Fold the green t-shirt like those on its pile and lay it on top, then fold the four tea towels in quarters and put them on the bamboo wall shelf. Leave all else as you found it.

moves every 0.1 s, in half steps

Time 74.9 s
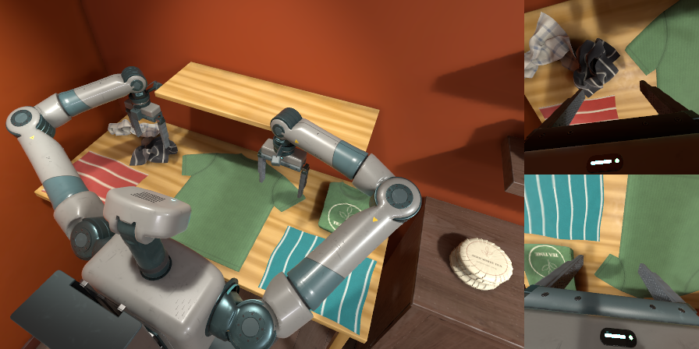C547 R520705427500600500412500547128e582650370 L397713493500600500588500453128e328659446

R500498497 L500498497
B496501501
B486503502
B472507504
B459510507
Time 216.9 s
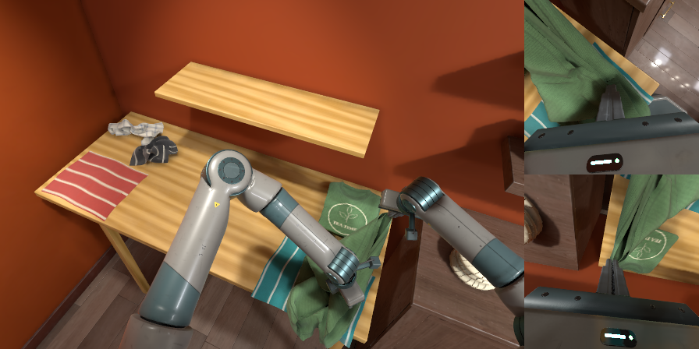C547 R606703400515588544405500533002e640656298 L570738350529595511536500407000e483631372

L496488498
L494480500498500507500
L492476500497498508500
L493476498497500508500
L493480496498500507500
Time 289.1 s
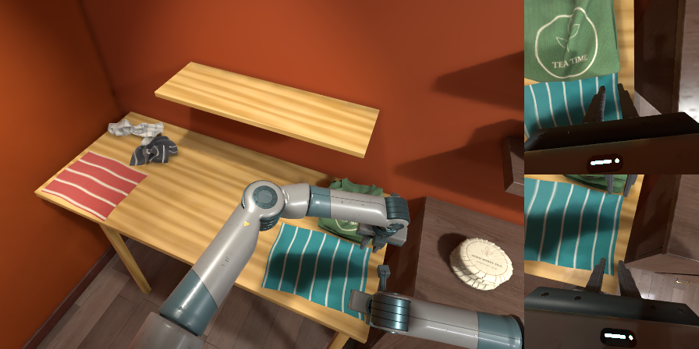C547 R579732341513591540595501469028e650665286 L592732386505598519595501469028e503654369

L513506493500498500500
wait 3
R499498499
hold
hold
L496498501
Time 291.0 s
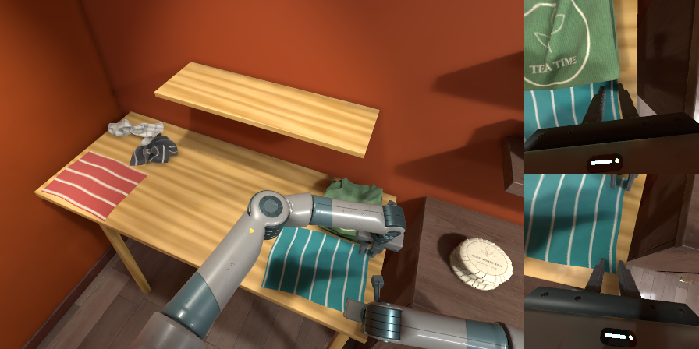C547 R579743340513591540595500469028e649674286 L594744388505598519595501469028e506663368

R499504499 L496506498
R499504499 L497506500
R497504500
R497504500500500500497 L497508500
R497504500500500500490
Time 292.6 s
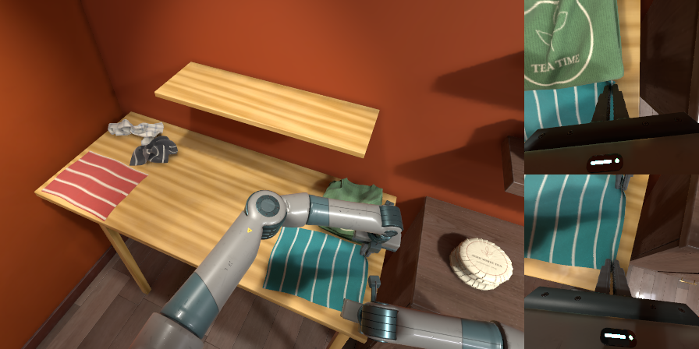C547 R577743340513591540595500469002e648675288 L592744389506598518595500469006e505663369

R489502503 L487502504
L489502503
R493504501
hold
hold
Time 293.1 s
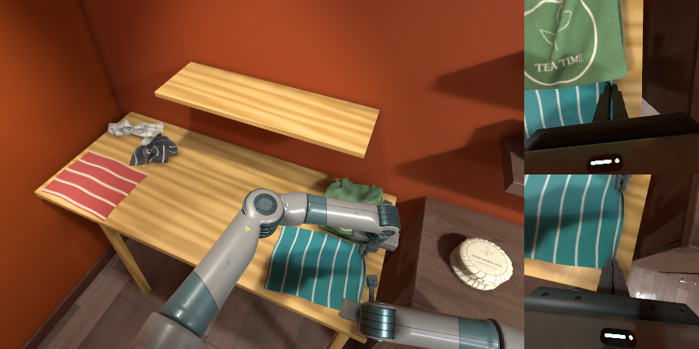C547 R576743341513591540595500469002e647676289 L591744389506598518595500469005e503663370

hold
R496488498499500499500 L496488501
R492468500499500496500 L491468503500500497500
R484442504497500494500 L483442505499500496500
R473422506499500493500 L471420508497500491500
R460414510497500491500e457434554 L460412510497500491495
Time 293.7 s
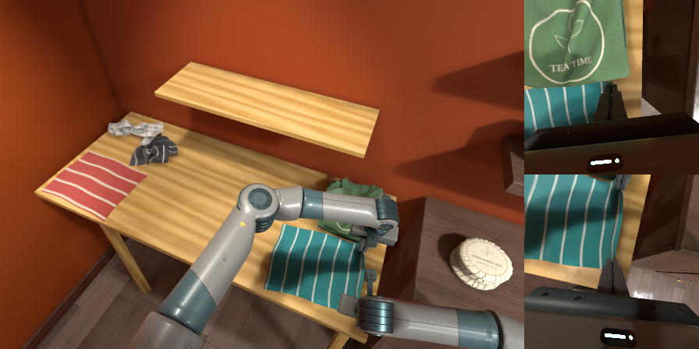C547 R574736341515591539595498469002e645670293 L589736390508598518595498469004e499659372

R452416513496500490500e444428563 L452416513496500490500e434458526
R442424517495500489500e433430572 L444424517496500490500e426460526
R436432519495500489500e423432573 L434432521496500490500e417464526
R427440522497500489500e412418570 L427440522496500490500
R423446523497500489500e405416565 L423446523495500489500
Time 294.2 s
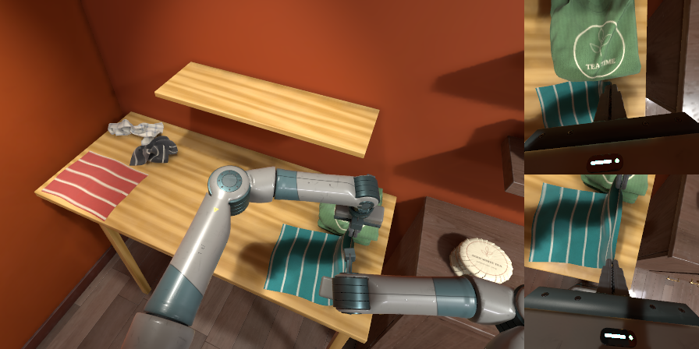C547 R562720345522590537595489469002e630654308 L577721394515598516595490469003e481650378

R419454525497500489500e399416559 L420454526495500489500
R416462524496500487500e390418555 L417462526495500489500
R414474526496500487500e384434552 L414474526496500487500
R412484526495500486500e381452552 L413484527495500486500
R412500526495500486500e376458546 L413500527493500484500
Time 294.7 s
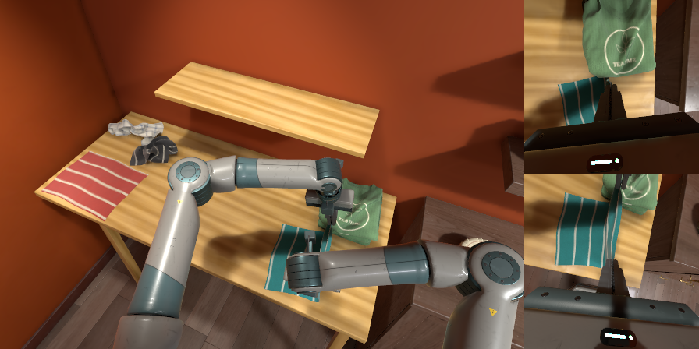C547 R546713350530589535593480470002e605638320 L561714399524596513593481470003e458649382

R413512524495500486500e371466542 L414514526493500484500
R416524524496500484500e374486539 L417526526495500483500
R419532525496498484500 L419532525496500484500
R423542523496498484500 L423540523495500483500
R429548521495498483500 L427546522495500483500
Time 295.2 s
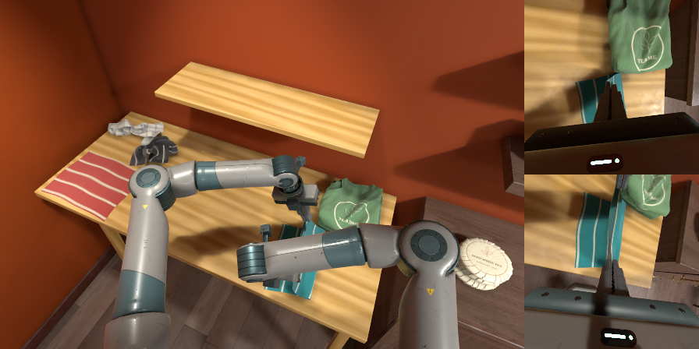C547 R526718357542586530590467471002e578635329 L541719406537593509590467471003e433657383

R434556518495500483500 L436556519495500483500
R440564515495500483500 L443564518495500483500
R449572513496500484500 L450572514495500483500
R460576510496498484500 L459576512495500483500
R473570506496498487500e443578513 L471568508495498486500e459548483
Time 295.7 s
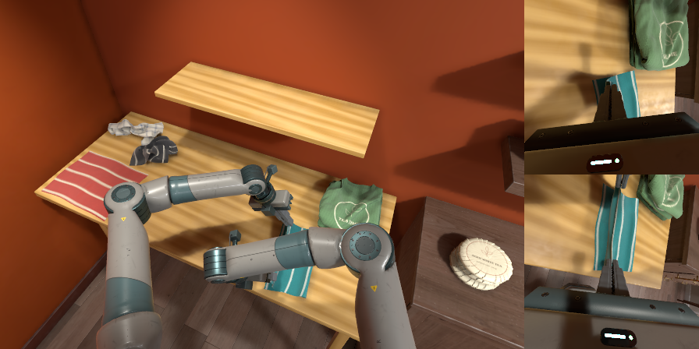C547 R513732361553581527584454472002e556646333 L528733410548588504585455472003e416670379

R486556502497500491500e474592513 L484554504497498489500
R494534500499500496500e495574510 L493532501
R500516497e500546506 L499516499500500497500
hold
hold
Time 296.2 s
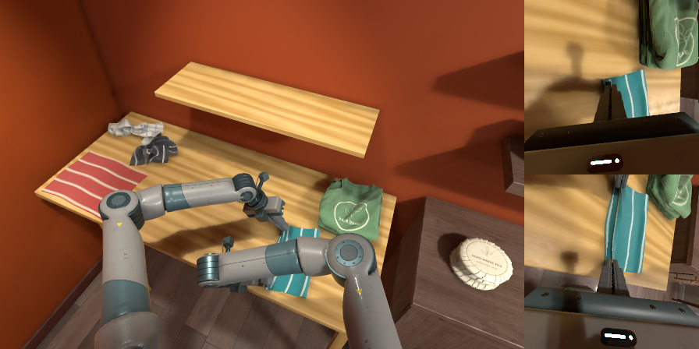C547 R511740361556579526582450473002e553659335 L526741411553585503582450473003e412675377

hold
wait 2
L503496497
L506496497
hold
L506498497
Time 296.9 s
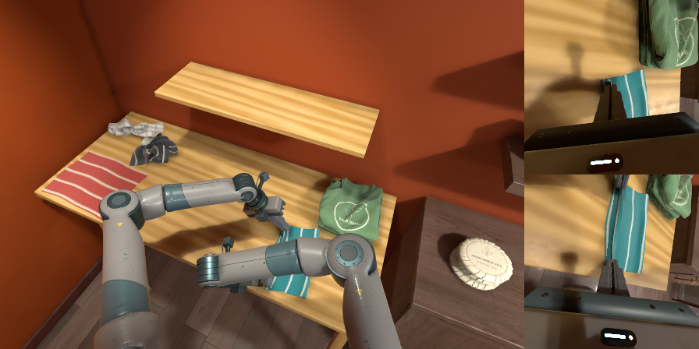C547 R511740361556579526582450473002e553659335 L526741410552585503582450473003e412675378

L503498497
hold
hold
R500496497500500500518 L500496497500500500517
R500494497 L500494497
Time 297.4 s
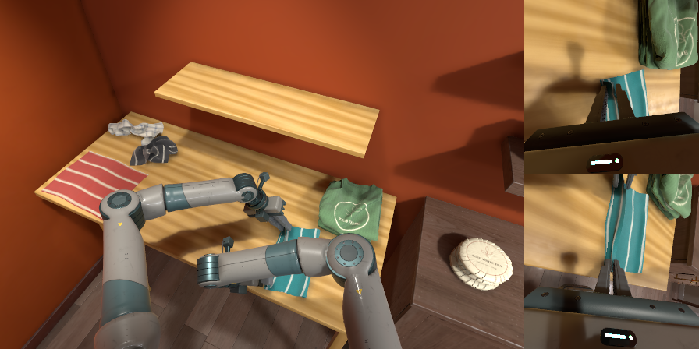C547 R511740361556579526582450473020e553659335 L527741410552585503582450473020e412675378

R501492499 L500492497
R503492497 L501492499
hold
hold
R500498497 L502496496
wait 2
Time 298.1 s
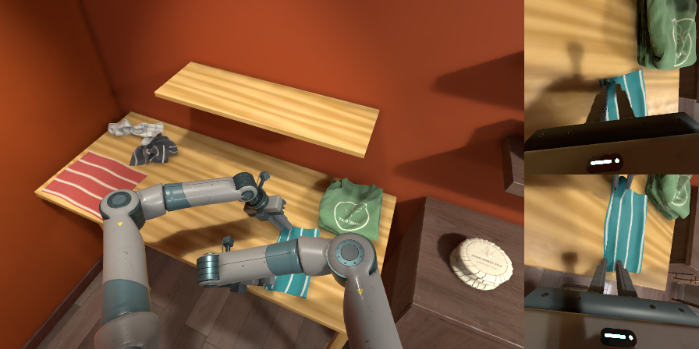C547 R511739361556579526582450473020e553658335 L527740410553585503582450473020e413674378

L500498497
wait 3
L500498497
hold
hold
R497490500503500503500 L496490498500500503500
R491478503504500507500 L490480501503500506500
R486464505507500513500 L484464507504500510500
R480456508507500519500 L480454508505500514500
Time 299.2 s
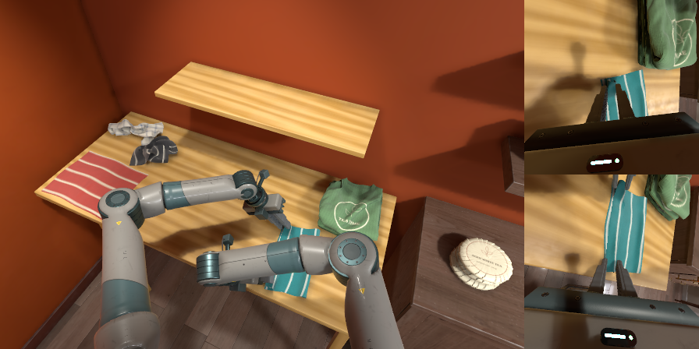C547 R509737362553580527584454472020e554656335 L525737411550586504584453473020e412672378

R481458507505500517500 L481456507504500513500
R484464507505500514500 L486464505504500510500
R491478503 L490480501501500507500
R496488501 L496488501
hold
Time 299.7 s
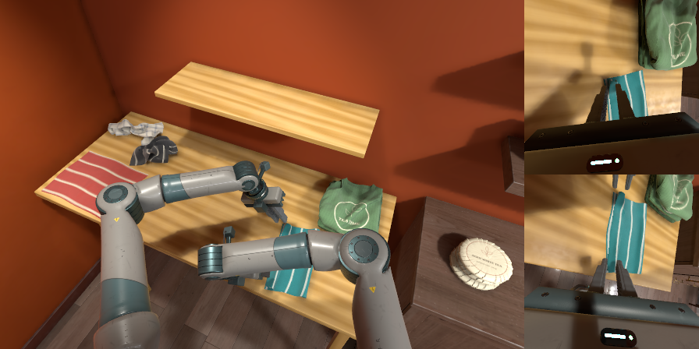C547 R506730363546584530588462471020e557653335 L522731412544590506587459472020e413668378

hold
hold
R507496496500494503510 L502498490503508503540
R517494495500488506500 L503496483504516504540
R530490494498482510500 L505496476505526509540
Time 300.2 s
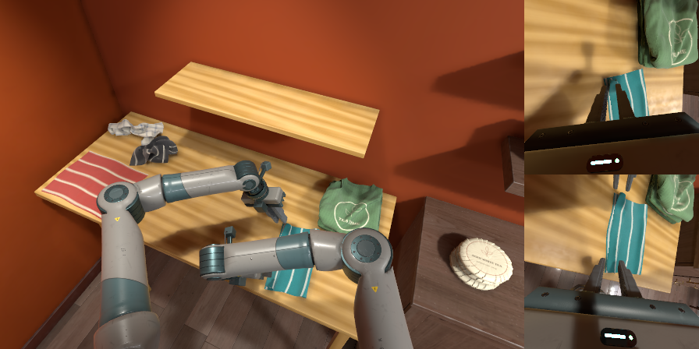C547 R507730363544584531589463474030e560652334 L522731412543590505586461468020e414667378

R538486491497476511500 L507496469508532512540
R541486491497474514500 L507496466510536513540
R541486491497472514500 L507496466510540513540
R538486491497472514500 L505496468508540514540e534484509
R537486493497472514500 L505496470508540514540
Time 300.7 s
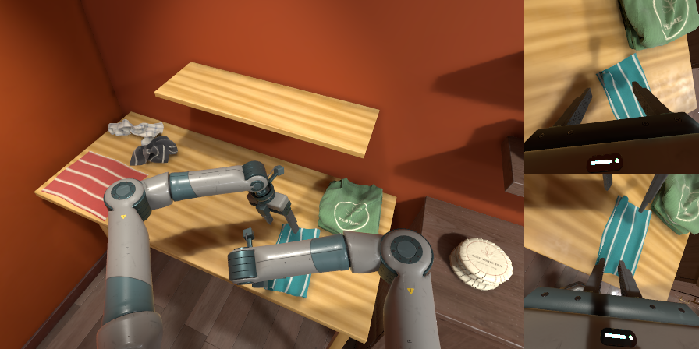C547 R515728362531588536595471490030e579650332 L523730406536593501579469447094e419665380

R538486494497472514500 L507496469509540516525
R538488494497474514500 L507496469509540516500
R538488494497474514500 L505496470509538516500
R536488494497472514500 L505498470508538514500
R536488494497472514500 L504498472508540514500
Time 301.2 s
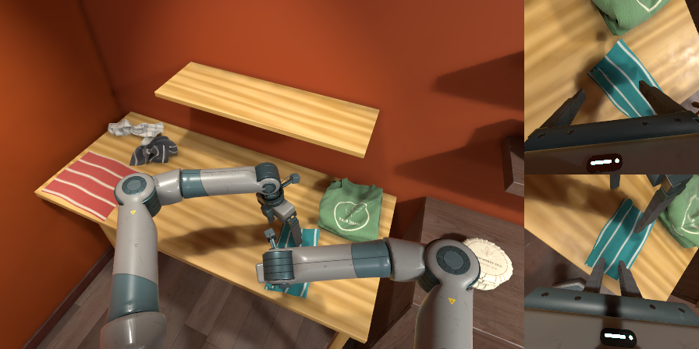C547 R523725361512592538598482513030e599650326 L524730399524597498560483422125e425662382

R534490495497472514500 L506498472508540514500
R535490497497472514500 L505496473508540514500
R535492497497470514500 L506496475510540513500
R534492498497470514500 L506496475510540513500e541484505
R534492498497468514500 L506498475510540513500
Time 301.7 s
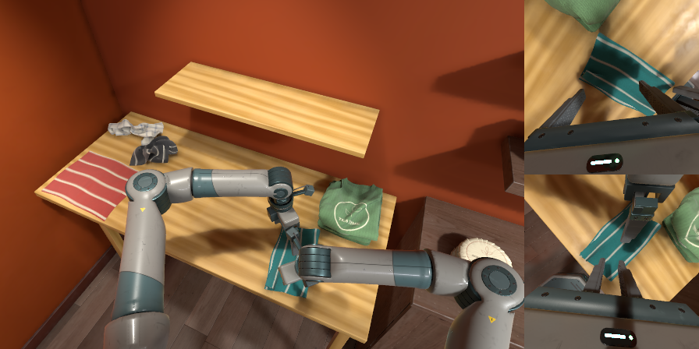C547 R531723361494593537594493534030e617654317 L526730394514599498535494407125e433660383

R534492501498466513500 L506498475508540514500
R535496502497464511500 L505498476507540513500
R535496505495462510500 L506498478507540510500
R537498507497460508500e554518455 L505500479505538509500
R537498507497460506500 L505504479504536507500
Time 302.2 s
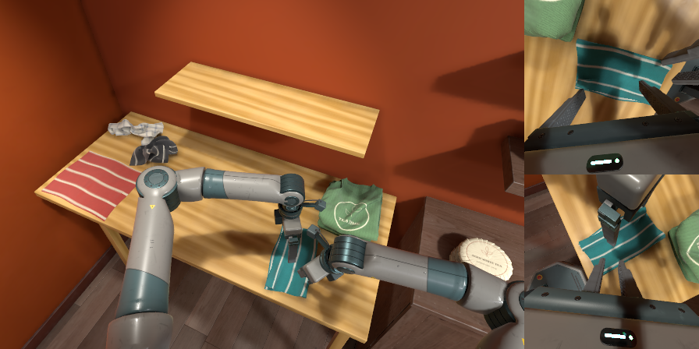C547 R538722362477593530581501558030e631659308 L527730390505600501506501400125e439658383

R538500505498458504500 L508506479503532506500
R538498508499458501500 L508508479500528503500
R538500511500458497500 L506512480500526500500
R534500512502458496500 L505516482499524499500
R532500514500456494500 L505518485499522499500e504512502
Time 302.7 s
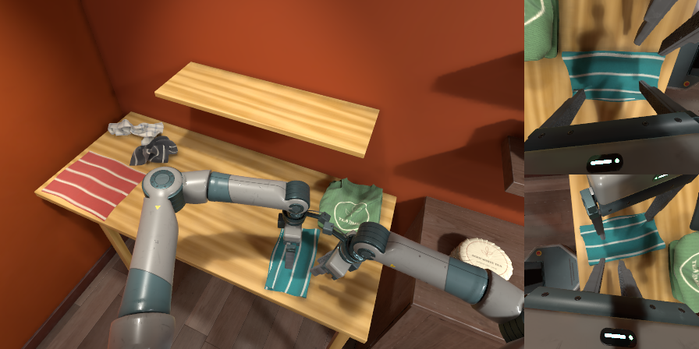C547 R547723365469593521559502581030e637661302 L528733386503600501484501401125e442659384

R529502514500456494500 L503520486499520499500e507512502
R528502515500458494500 L503520489497520500500e504514502
R521504513502464496500 L503518492497518500500e504516502
R514502512500472497500 L503514494499516499500e504514502
Le503504500
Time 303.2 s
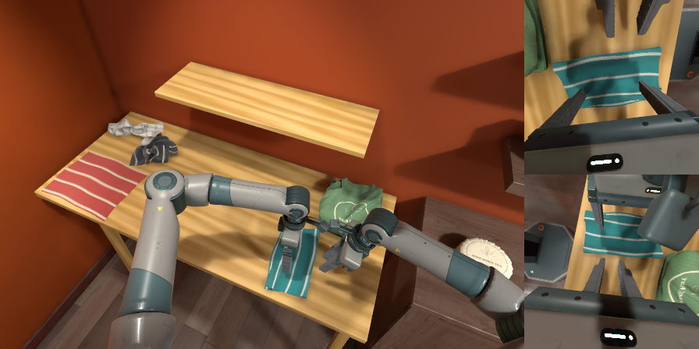C547 R552724368467594511533500594030e636663303 L529737384503600499470500405125e442661384

L500502497
R501500499
hold
hold
hold
L499506499
